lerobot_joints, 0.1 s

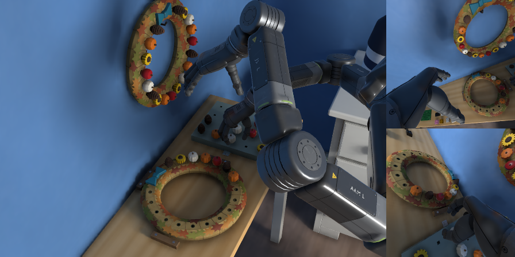R joints 57 65 -46 118 64 -67 21, 486 -260 96, 0 0 -100, 90 43 0, 42, tips 14 18 124, 23 75 125, 7 75 126, -10 40 66, -22 39 59. L joints 137 9 -79 71 88 -102 62, 500 -13 481, 0 0 -100, -100 0 0, 96, tips 15 12 123, 21 -106 124, 4 -106 125, -13 -107 122, -28 -104 102. Torso joints 194. Base. Camera 315 853 1139, 21 -72 -66, -97 -23 -5
{"right_j1.pos": 56.6, "right_j2.pos": 65.1, "right_j3.pos": -46.4, "right_j4.pos": 118.2, "right_j5.pos": 64.5, "right_j6.pos": -66.7, "right_j7.pos": 21.5, "right_grip.pos": 44, "right_thumb_x.pos": 14.5, "right_thumb_y.pos": 18.3, "right_thumb_z.pos": 124.3, "right_index_x.pos": 23.4, "right_index_y.pos": 75.2, "right_index_z.pos": 125.4, "right_middle_x.pos": 6.8, "right_middle_y.pos": 75.4, "right_middle_z.pos": 125.5, "right_ring_x.pos": -10.1, "right_ring_y.pos": 39.9, "right_ring_z.pos": 66.0, "right_little_x.pos": -21.6, "right_little_y.pos": 38.8, "right_little_z.pos": 59.5, "left_j1.pos": 137.3, "left_j2.pos": 9.0, "left_j3.pos": -78.7, "left_j4.pos": 70.7, "left_j5.pos": 88.0, "left_j6.pos": -101.6, "left_j7.pos": 61.7, "left_grip.pos": 100, "left_thumb_x.pos": 15.1, "left_thumb_y.pos": 12.0, "left_thumb_z.pos": 123.1, "left_index_x.pos": 21.1, "left_index_y.pos": -105.7, "left_index_z.pos": 124.2, "left_middle_x.pos": 4.0, "left_middle_y.pos": -106.2, "left_middle_z.pos": 125.3, "left_ring_x.pos": -12.5, "left_ring_y.pos": -106.9, "left_ring_z.pos": 121.6, "left_little_x.pos": -28.1, "left_little_y.pos": -104.4, "left_little_z.pos": 102.2, "t1.pos": 193.8, "forward.pos": 0.0, "left.pos": 0.0, "turn_left.pos": 0.0}

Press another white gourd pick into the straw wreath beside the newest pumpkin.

{"right_j1.pos": 54.0, "right_j2.pos": 71.0, "right_j3.pos": -44.5, "right_j4.pos": 113.5, "right_j5.pos": 71.2, "right_j6.pos": -61.3, "right_j7.pos": 12.4, "right_grip.pos": 44, "right_thumb_x.pos": 14.6, "right_thumb_y.pos": 19.0, "right_thumb_z.pos": 124.3, "right_index_x.pos": 23.4, "right_index_y.pos": 75.4, "right_index_z.pos": 125.4, "right_middle_x.pos": 6.8, "right_middle_y.pos": 75.4, "right_middle_z.pos": 125.5, "right_ring_x.pos": -10.2, "right_ring_y.pos": 40.2, "right_ring_z.pos": 65.5, "right_little_x.pos": -21.4, "right_little_y.pos": 38.8, "right_little_z.pos": 59.5, "left_j1.pos": 137.3, "left_j2.pos": 9.0, "left_j3.pos": -78.7, "left_j4.pos": 70.7, "left_j5.pos": 88.0, "left_j6.pos": -101.6, "left_j7.pos": 61.7, "left_grip.pos": 100, "left_thumb_x.pos": 15.1, "left_thumb_y.pos": 12.0, "left_thumb_z.pos": 123.1, "left_index_x.pos": 21.1, "left_index_y.pos": -105.7, "left_index_z.pos": 124.2, "left_middle_x.pos": 4.0, "left_middle_y.pos": -106.2, "left_middle_z.pos": 125.3, "left_ring_x.pos": -12.5, "left_ring_y.pos": -106.9, "left_ring_z.pos": 121.6, "left_little_x.pos": -28.1, "left_little_y.pos": -104.4, "left_little_z.pos": 102.2, "t1.pos": 193.8, "forward.pos": 0.0, "left.pos": -0.1, "turn_left.pos": 0.0}
